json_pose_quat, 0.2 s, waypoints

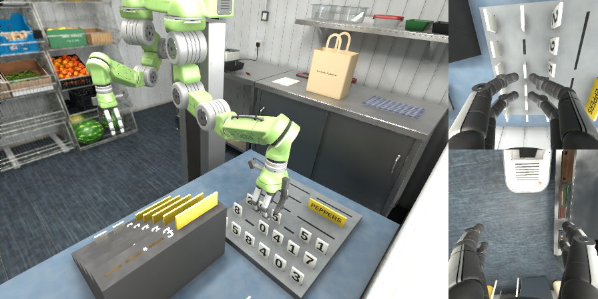R 314 -48 162, 0 0 -100, 0 100 0, 126, tips 18 -74 147, 18 74 147, -18 74 147, -18 -74 147. L 116 680 124, 4 3 -100, -100 -3 -4, 16, tips 18 16 146, 18 -16 146, -18 -16 147, -18 16 146. Base. Camera 594 1031 678, -55 -65 -52, -78 63 4
{"right": {"position": [0.314, -0.048, 0.162], "rotation": [0.001, 0.000, 1.000, 0.001], "gripper": 0.126, "thumb": [0.018, -0.074, 0.147], "index": [0.018, 0.074, 0.147], "middle": [-0.018, 0.074, 0.147], "ring": [-0.018, -0.074, 0.147]}, "left": {"position": [0.116, 0.680, 0.124], "rotation": [0.026, -0.718, 0.696, -0.005], "gripper": 0.016, "thumb": [0.018, 0.016, 0.146], "index": [0.018, -0.016, 0.146], "middle": [-0.018, -0.016, 0.147], "ring": [-0.018, 0.016, 0.146]}, "base": [0.000, 0.000, 0.000]}

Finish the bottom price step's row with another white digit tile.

{"left": {"position": [0.115, 0.681, 0.098], "rotation": [0.004, -0.742, 0.671, -0.001], "middle": [-0.018, -0.015, 0.147], "ring": [-0.018, 0.017, 0.146]}}
